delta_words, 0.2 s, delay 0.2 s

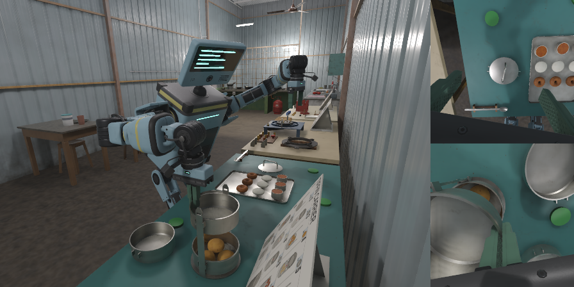R -72 363 621, 0 100 0, -87 0 50, 3. L 411 162 1231, 0 100 0, -65 0 -76, 110. Base. Camera 534, -1 28 96, 100 3 0

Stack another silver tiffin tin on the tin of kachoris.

R right 1 down 66 away 1 tipright 1 close 3 L right 0 B500500500
